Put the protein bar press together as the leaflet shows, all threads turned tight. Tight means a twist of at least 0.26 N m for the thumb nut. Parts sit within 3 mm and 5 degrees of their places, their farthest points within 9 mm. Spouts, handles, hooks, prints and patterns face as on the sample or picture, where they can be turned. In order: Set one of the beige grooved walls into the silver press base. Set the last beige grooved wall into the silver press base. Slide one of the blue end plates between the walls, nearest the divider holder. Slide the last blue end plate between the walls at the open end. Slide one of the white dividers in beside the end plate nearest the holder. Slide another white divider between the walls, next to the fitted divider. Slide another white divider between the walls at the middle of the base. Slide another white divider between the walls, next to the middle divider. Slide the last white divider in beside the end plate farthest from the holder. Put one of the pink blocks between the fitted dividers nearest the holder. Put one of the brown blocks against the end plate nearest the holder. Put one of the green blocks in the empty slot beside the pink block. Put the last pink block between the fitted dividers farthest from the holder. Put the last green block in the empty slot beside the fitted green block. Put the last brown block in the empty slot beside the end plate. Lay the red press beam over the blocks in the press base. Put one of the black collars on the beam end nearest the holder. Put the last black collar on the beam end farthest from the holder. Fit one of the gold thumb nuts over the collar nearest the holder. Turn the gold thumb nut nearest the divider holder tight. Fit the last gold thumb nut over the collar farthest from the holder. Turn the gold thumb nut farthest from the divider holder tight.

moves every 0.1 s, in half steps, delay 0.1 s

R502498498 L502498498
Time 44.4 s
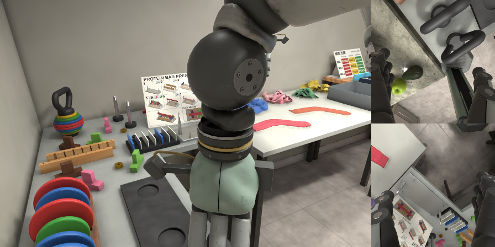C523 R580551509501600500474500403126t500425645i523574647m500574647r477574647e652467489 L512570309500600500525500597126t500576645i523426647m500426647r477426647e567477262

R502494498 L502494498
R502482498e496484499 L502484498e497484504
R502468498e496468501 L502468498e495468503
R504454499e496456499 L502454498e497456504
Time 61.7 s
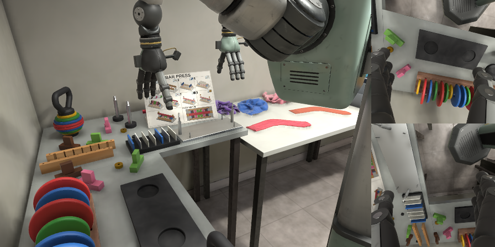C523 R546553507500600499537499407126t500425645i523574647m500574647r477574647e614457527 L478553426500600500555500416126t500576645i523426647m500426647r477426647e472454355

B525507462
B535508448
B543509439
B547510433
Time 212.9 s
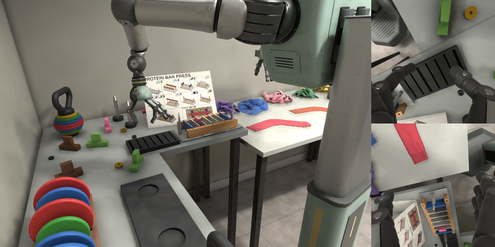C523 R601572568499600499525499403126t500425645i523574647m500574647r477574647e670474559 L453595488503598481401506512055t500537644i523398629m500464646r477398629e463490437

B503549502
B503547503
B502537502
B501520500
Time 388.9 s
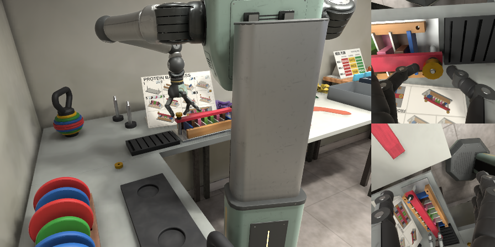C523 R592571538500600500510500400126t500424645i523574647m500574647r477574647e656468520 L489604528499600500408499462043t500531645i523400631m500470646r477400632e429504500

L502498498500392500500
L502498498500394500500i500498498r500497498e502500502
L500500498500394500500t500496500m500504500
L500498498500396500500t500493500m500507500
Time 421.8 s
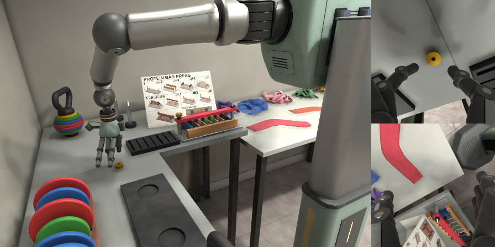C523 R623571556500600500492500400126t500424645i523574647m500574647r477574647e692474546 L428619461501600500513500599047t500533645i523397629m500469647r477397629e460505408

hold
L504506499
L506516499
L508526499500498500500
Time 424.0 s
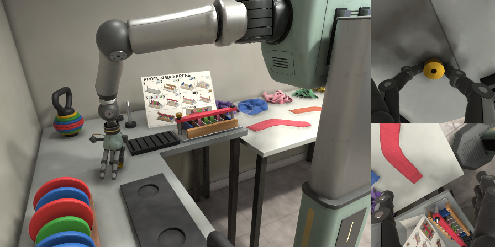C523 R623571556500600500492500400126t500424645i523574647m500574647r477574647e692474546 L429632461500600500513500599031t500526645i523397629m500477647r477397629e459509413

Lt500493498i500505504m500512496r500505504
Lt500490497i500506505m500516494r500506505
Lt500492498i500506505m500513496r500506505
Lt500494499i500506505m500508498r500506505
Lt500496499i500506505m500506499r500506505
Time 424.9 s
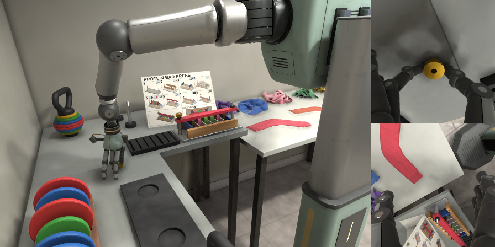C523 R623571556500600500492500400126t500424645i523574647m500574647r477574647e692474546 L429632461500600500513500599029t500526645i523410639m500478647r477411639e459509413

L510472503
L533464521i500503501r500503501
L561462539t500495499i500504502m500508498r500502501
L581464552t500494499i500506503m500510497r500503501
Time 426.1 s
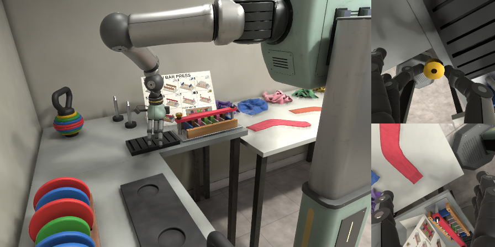C523 R623571556500600500492500400126t500424645i523574647m500574647r477574647e692474546 L472613491499600501513499599028t500525644i523422645m500479646r477421645e458505425

L589472557498500500500
L590474561
L592476564
L590478563e530492597
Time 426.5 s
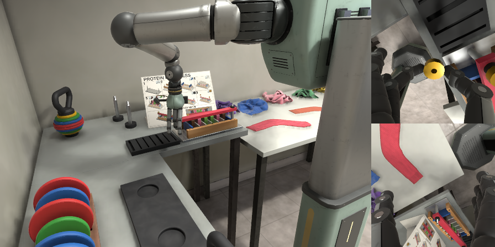C523 R623571556500600500492500400126t500424645i523574647m500574647r477574647e692474546 L491608505499600500513500599028t500525644i523422645m500479646r477422645e460504443

L590480563
L586480563
L588480565500502498500
L588480565e556492589
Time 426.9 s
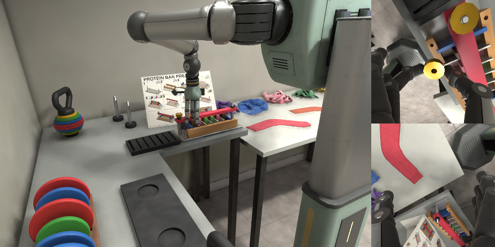C523 R623571556500600500492500400126t500424645i523574647m500574647r477574647e692475546 L510604520499600500513500599028t500525644i523422645m500479646r477422645e468503463

L590480565e566474590
L588480565e576470588
L588480565e579470580
L588478565e586472575
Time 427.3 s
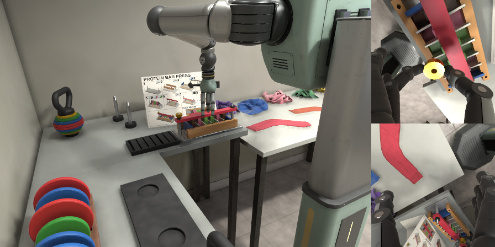C523 R623571556500600500492500400126t500424645i523574647m500574647r477574647e692475546 L529600535500600500513500599028t500525644i523422645m500479646r477422645e481499483

L584482563
L586484563
L586484563
L580484560
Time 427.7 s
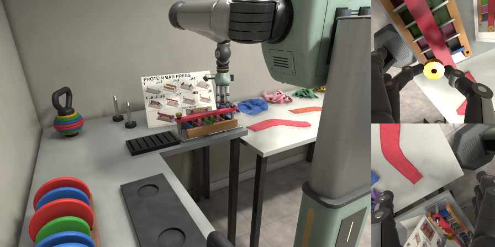C523 R624571556500600500492500400126t500424645i523574647m500574647r477574647e692474546 L548596550500600500513500599028t500525644i523422645m500479646r477422645e500495498

L569490552e592486537
L546502533e565488524
L518512513
L502510500
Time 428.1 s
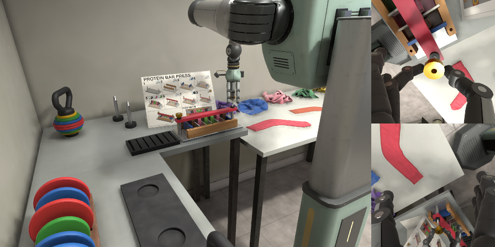C523 R624571556500600500492500400126t500424645i523574647m500574647r477574647e692474546 L561596560499600500513500599028t500525644i523422645m500479646r477422645e517494506

hold
hold
hold
hold
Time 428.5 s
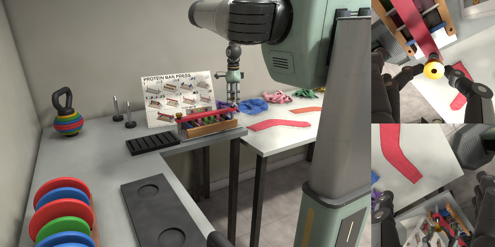C523 R623571556500600500492500400126t500424645i523574647m500574647r477574647e692474546 L560597560500600500513500599028t500525644i523422645m500479646r477422645e518495506

hold
hold
hold
L497500495
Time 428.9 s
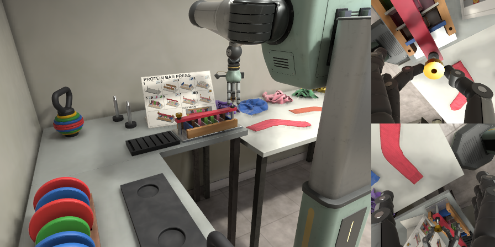C523 R624571556500600500492500400126t500424645i523574647m500574647r477574647e692474546 L561597560500600500513500599028t500525644i523422645m500479646r477422645e518495506

L495500495
hold
hold
L499496496500478500500
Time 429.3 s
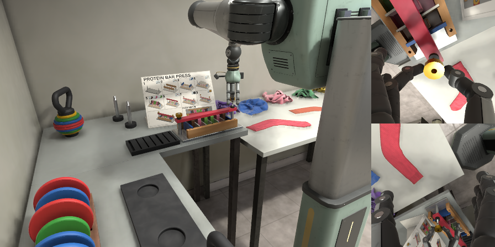C523 R624571556500600500492500400126t500424645i523574647m500574647r477574647e692474546 L560597560500600500513500599028t500525644i523422645m500479646r477422645e518495506

L499496496500450500500
L499498496500424500500e500510502
L499500496498404500500e504508503
L498498498500394500500e504500503
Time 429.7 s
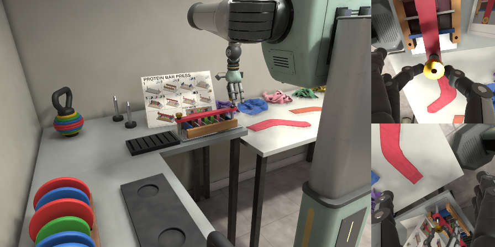C523 R624571556500600500492500400126t500424645i523574647m500574647r477574647e692474546 L560597560500600500470500595028t500525644i523422645m500479646r477422645e517497506

L500498498500392500500e502504502
L500496498500390500500e502502502
L499500496498392500500e502504502
L499496496500394500500e506504501
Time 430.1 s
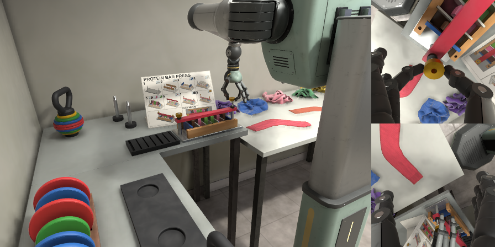C523 R624571556500600500492500400126t500424645i523574647m500574647r477574647e692474546 L560597560499600500410499544028t500525644i523422645m500479646r477422645e517497506

L499498496500392500500e502500502
L499498496500390498500e500502500
L498498498500392498500e502502500
L501498496500390500500e504502503
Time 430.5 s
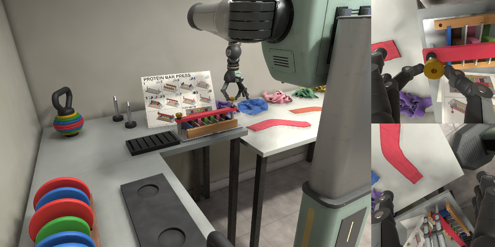C523 R624571556500600500492500400126t500424645i523574647m500574647r477574647e692474546 L560597560500600500406500466028t500525644i523422645m500479646r477422645e517497506

L500496498500392500500e504502503
L499498496498390498500e504500501
L499500496498390498500e506502501
L498496498500392500500e502502502
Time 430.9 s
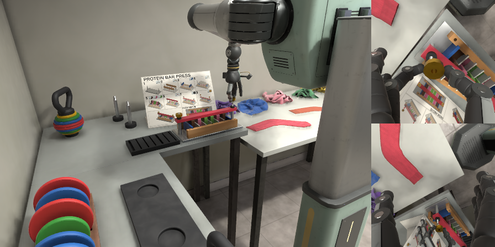C523 R624571556500600500492500400126t500424645i523574647m500574647r477574647e692474546 L560597560500600500461500408028t500525644i523422645m500479646r477422645e517497506

L499496496500396500500
L499498496500414500500
L499502496500438500500e500516502
L498498498500468500500
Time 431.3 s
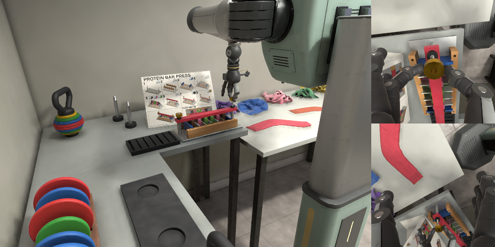C523 R624571556500600500492500400126t500424645i523574647m500574647r477574647e692474546 L560597560500600500529500404028t500525644i523422645m500479646r477422645e516500506

L500496498500490500500
hold
L499498496
hold
L498502498
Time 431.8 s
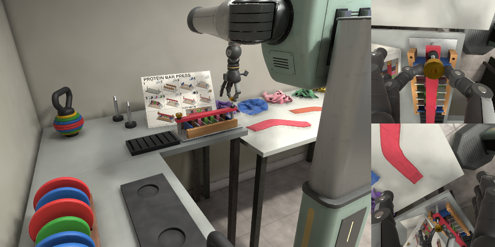C523 R624571556500600500492500400126t500424645i523574647m500574647r477574647e692474546 L560597560499600500538500407028t500525644i523422645m500479646r477422645e516500506

L500504498
L502504500
L502504500
L500508498498498500500
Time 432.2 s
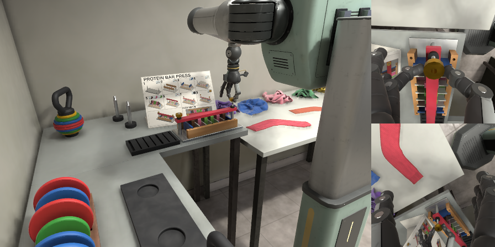C523 R624571556500600500492500400126t500424645i523574647m500574647r477574647e692474546 L560598560499600500538500407028t500525644i523422645m500479646r477422645e517501506

L499510496
L499512496500500500500
L499510496
L499506496
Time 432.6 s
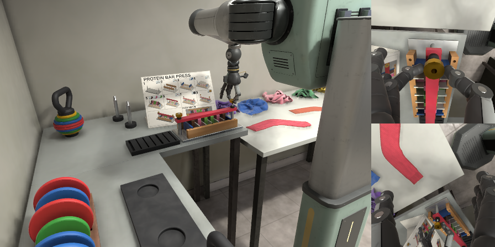C523 R624571556500600500492500400126t500424645i523574647m500574647r477574647e692474546 L560601561500600499538499408028t500525644i523422645m500479646r477422645e518503506

hold
hold
hold
hold
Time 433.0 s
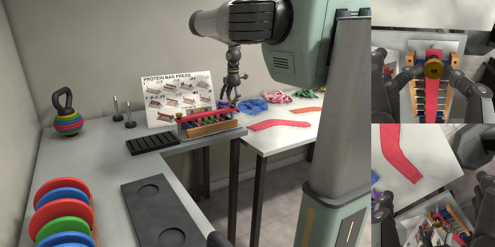C523 R624571556500600500492500400126t500424645i523574647m500574647r477574647e692474546 L560602561499600499538499408028t500525644i523422645m500479646r477422645e518503506

L498502498t500487496i500499499m500520493r500499500
L498506498t500477490i500496498m500534483r500497499
L499506496502500500500t500469485i500497499m500544473r500498499
L499506496502504500500i500499500m500543474r500501500
L498504498502524500500t500471487i500502501m500542476
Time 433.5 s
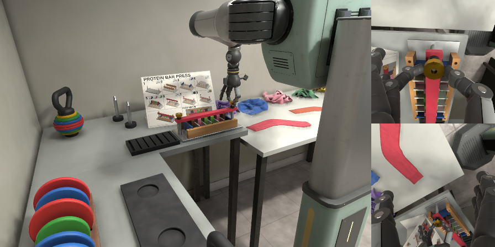C523 R624571556500600500492500400126t500424645i523574647m500574647r477574647e692474546 L560603561499600500538500408026t500524644i523419644m500480646r477419644e518504506

L498500498500548500500t500473488m500540477r500502501
L500496498500576500500t500474489m500539479e516476504
L500496498500598500500i500502500m500538479
L500496498500608500500t500475490
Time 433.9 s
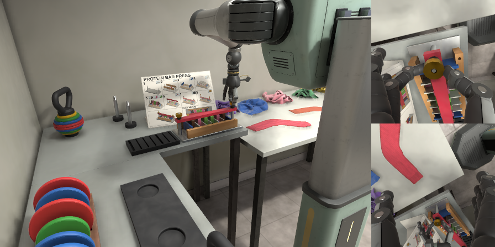C523 R624571556500600500492500400126t500424645i523574647m500574647r477574647e692474546 L560604561499600500504500400025t500523643i523421645m500480646r477421645e519502507

L503496496500610500500m500537480e520468505
L503496496500612500500
L503496496500612500500
L503496494500612500500t500476490m500536481
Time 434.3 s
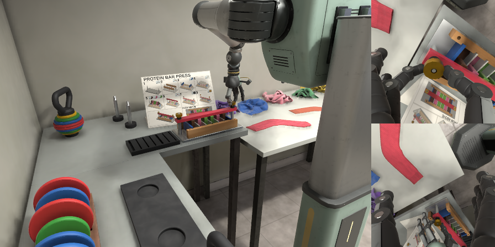C523 R624571556500600500492500400126t500424645i523574647m500574647r477574647e692474546 L561604561499600500430500428025t500523644i523423645m500480646r477422645e522495507

L501496494500610500500m500535482e518490503
L501496494500608500500t500477490e508500501
L501496494500612500500e502502500
L501496492500612500500e502502500
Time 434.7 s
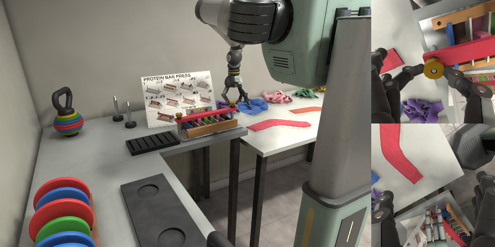C523 R624571556500600500492500400126t500424645i523574647m500574647r477574647e692474546 L561604561499600500400499503025t500523644i523423645m500480646r477422645e524491508

L501496492500612500500e504498501
L499496492500610500500e504498501
L499496492502610500500e502500500
L499496492502610500500e500502500
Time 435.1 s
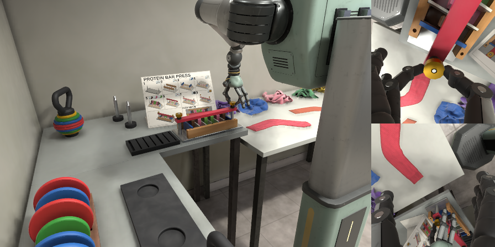C523 R623571556500600500492500400126t500424645i523574647m500574647r477574647e692474546 L561604561500600500435500576025t500523644i523423645m500480646r477422645e525491507

L497496493502610502500e508504503
L497496493500612502500e508502503
L497496493500610500500e502500500
L497496493500610500500e502502500
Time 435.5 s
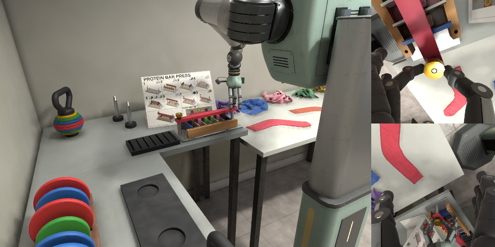C523 R624571556500600500492500400126t500424645i523574647m500574647r477574647e692474546 L561604560499600500513500599025t500524644i523423645m500481646r477422645e525491508

L497496495502610500500e502500500
L497496495502610500500e502498500
L497496495500610500500e502500500
L496496497500612500500e498506500
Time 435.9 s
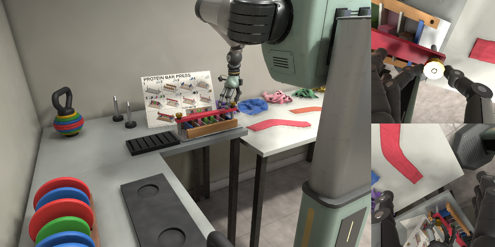C523 R624571556500600500492500400126t500424645i523574647m500574647r477574647e692474546 L561604560499600500581501558025t500524644i523423645m500480646r477422645e524490507

L496496497500612500500e496504499
L496496497500610500500e504496501
L498496498500608500500t500482494m500527488
L498496498500588500500t500494498m500510497
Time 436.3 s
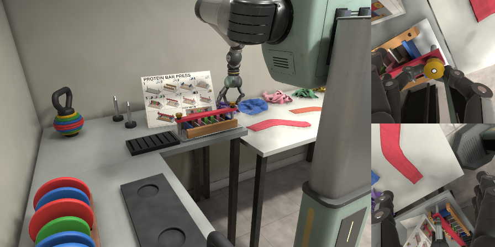C523 R624571556500600500492500400126t500424645i523574647m500574647r477574647e692474546 L560604560499600500598501479025t500524644i523423645m500480646r477422645e525490507

L499496496500562498500t500501500m500500501
L499496496500534498500m500499500
Lt500501500
Lt500501500m500500499
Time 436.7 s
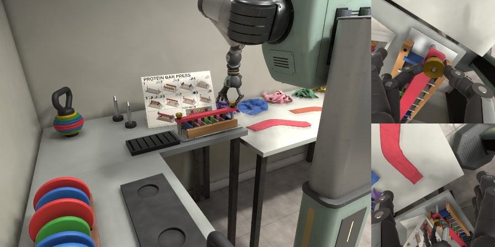C523 R624571556500600500492500400126t500424645i523574647m500574647r477574647e692474546 L560604560499600500576501435029t500525644i523423645m500478647r477422645e527486507

Lt500503500i500497499m500498499r500497499
Lt500507500i500490495m500493499r500490495
Li500484491m500493500r500485491
L500498498t500504501i500486492r500484489
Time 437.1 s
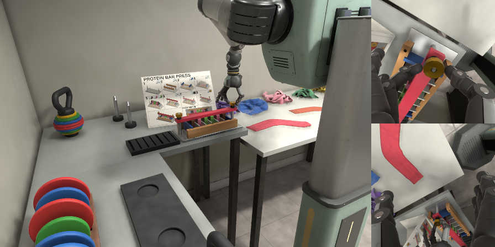C523 R624571556500600500492500400126t500424645i523574647m500574647r477574647e692474546 L560604560499600500576500435037t500529644i523417642m500474646r477416642e527486507

L502498498t500501501i500486491r500487491
Li500489493r500491493
Li500493494r500494495
hold
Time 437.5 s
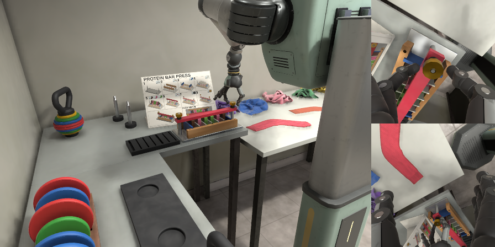C523 R624571556500600500492500400126t500424645i523574647m500574647r477574647e692474546 L561604561499600500576500435043t500531645i523399631m500471646r477401632e528486507

Li500498498
L499498496500492500500r500499499
L501496496500476500500
L502496498500464500500
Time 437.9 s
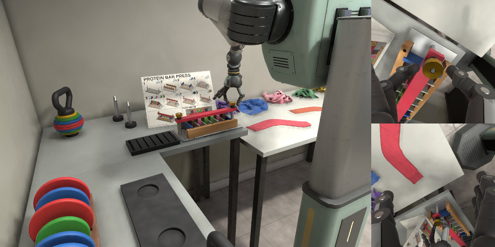C523 R624571556500600500492500400126t500424645i523574647m500574647r477574647e692474546 L561603560499600500579500438043t500531645i523400632m500470646r477398629e528486507

L500498498500454500500
L501500496500438500500i500497497
L499498496500416500500
L496498497502402500500
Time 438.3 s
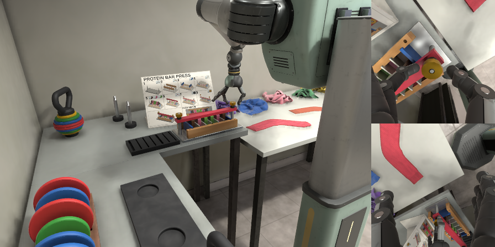C523 R624571556500600500492500400126t500424645i523574647m500574647r477574647e692474546 L561603561499600500597501475043t500531645i523400631m500470646r477398629e526489508

L499498496500396500500
L499498496500396500500
L499498496500396500500
L498500498500398500500
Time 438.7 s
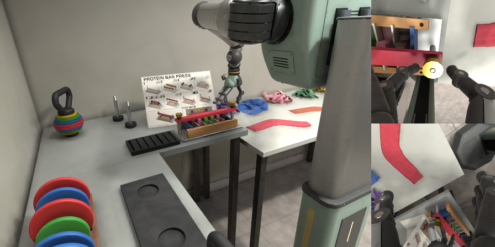C523 R624571556500600500492500400126t500424645i523574647m500574647r477574647e692474546 L561603560499600500587501550043t500531645i523400631m500470646r477398629e521496507

L498500498500396500500
L501498496500394500500
L501498496500396500500e502512498
L498498498500396500500e506502501
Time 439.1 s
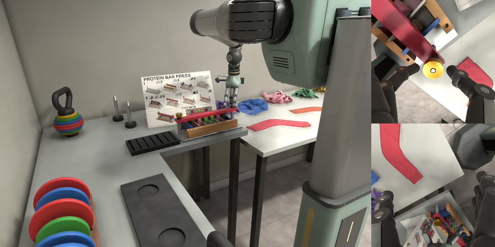C523 R624571556500600500492500400126t500424645i523574647m500574647r477574647e692474546 L561603560499600500526500596043t500531645i523400631m500470646r477398629e519503507

L499498496500396500500e504502501
L501498496500396500500e506498499
L499500496500396500500e506500503
L498496498500394500500e506500503
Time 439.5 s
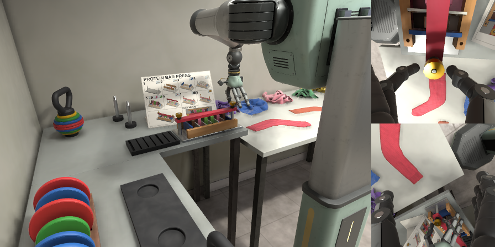C523 R624571556500600500492500400126t500424645i523574647m500574647r477574647e692474546 L561603560499600500451500587043t500531645i523400631m500470646r477398629e519503507

L498498498500396500500e506504501
L500498498500396500500e506506499
L501498496500394500500e506504501
L499498496500396500500e504504501
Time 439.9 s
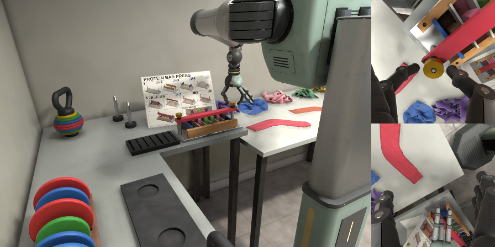C523 R624571556500600500492500400126t500424645i523574647m500574647r477574647e692474546 L561603561499600500404499527043t500531645i523400631m500470646r477398629e519503507

L499498496500396500500e504500499
L499500496500396500500e502500500
Re498500502 L498498498500396500500e502502500
L498498498500396500500e506504501
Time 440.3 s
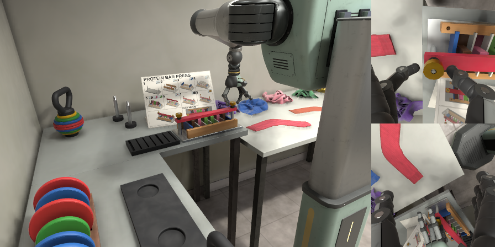C523 R624572556500600500492500400126t500424645i523574647m500574647r477574647e692475545 L561604560499600500412499452043t500531645i523400631m500470646r477398629e519503507

L498496498502396500500e502502498
L499502494500396500500e504504501
L499498496500396498500e500500500
L500496498500396498500t500496500i500498498m500503500e502500500
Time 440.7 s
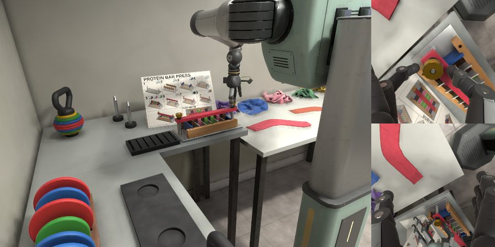C523 R624571556500600500492500400126t500424645i523574647m500574647r477574647e692474546 L561603561499600500472499404043t500531645i523400631m500470646r477398629e519503507

L499498496500394500500t500493500m500507500
L498498498500408500500t500495500m500510500
L499500496500428500500t500495500i500497497m500504500
Lt500495500m500499500
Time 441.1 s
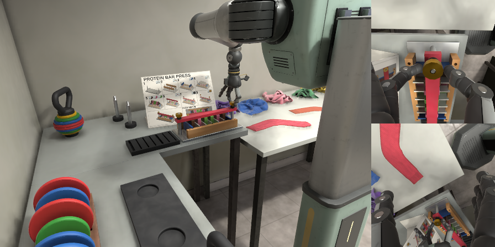C523 R624571556500600500492500400126t500424645i523574647m500574647r477574647e692474546 L561603561499600500542500409032t500526645i523401632m500477647r477398629e519506506

L499498496500512500500t500495499i500497497m500508498
L500498498502556500500t500483493i500499499m500527489r500503502e509480505
L500498498502588500500t500473487i500502502m500541478r500505504
L501498496500604500500t500472486i500505504m500541477r500506505
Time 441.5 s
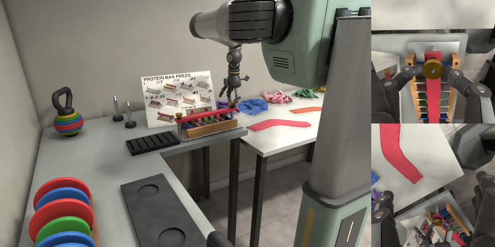C523 R624571556500600500492500400126t500424645i523574647m500574647r477574647e692474546 L561604561499600500525500403026t500523645i523402633m500479646r477400630e519505506

L501496496500606500500t500473488i500506505m500539479r500506505
L500496498500606500500t500475489i500506504m500538480r500506505e513468506
L500496498500606500500t500476489i500505503m500537481r500507504
L501496496500608500500t500476490i500503502m500536482r500507504
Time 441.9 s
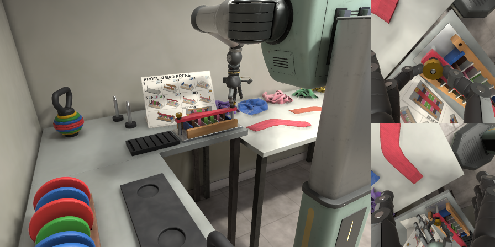C523 R623571556500600500492500400126t500424645i523574647m500574647r477574647e692474546 L561604560499600500448499414025t500522644i523410639m500479646r477406636e520499507

L501496496500608500500t500477490r500507504e520468503
L501496496500606500500m500535482r500505503
L503496496500606500500m500535483r500505503e518482503
L501496496500606500500r500505503e508494501
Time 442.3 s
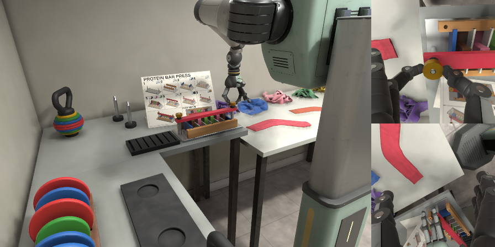C523 R623571556500600500492500400126t500424645i523574647m500574647r477574647e692474546 L561604561499600500402499478025t500522644i523414642m500479646r477414640e524492507

L501496496500606500500e506498501
L501496496500606500500m500534483r500505503e504500501
L503496496500606500500e504502501
L503496496500606500500e506506503
